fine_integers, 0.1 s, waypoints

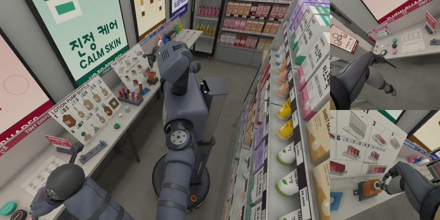R 195 -707 989, 3 -6 -100, 40 -91 7, 3, tips 16 35 125, 16 60 125, 7 45 63, -10 42 56, -22 42 51. L 466 393 1184, 0 0 -100, -100 0 0, 96, tips 15 12 123, 21 -106 124, 4 -106 125, -13 -107 122, -28 -104 102. Base. Camera 143 551 1731, -3 -69 -72, -100 7 -3
19505,-70750,98876,30114,6264,215,260,1553,3478,12484,1559,5984,12525,655,4491,6272,-1042,4239,5615,-2196,4204,5096,46582,39341,118368,-22222,22206,-3,9600,1506,1203,12307,2108,-10569,12422,401,-10622,12529,-1250,-10690,12154,-2810,-10438,10221,0,0,0

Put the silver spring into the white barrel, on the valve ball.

19400,-70551,98062,30111,6259,217,0,1587,4414,12162,1734,5088,12236,651,4491,6260,-969,4186,5664,-2122,4123,5136,46577,39370,118337,-22220,22207,-4,9600,1506,1203,12307,2108,-10569,12422,401,-10622,12529,-1250,-10690,12154,-2810,-10438,10221,-6,0,8
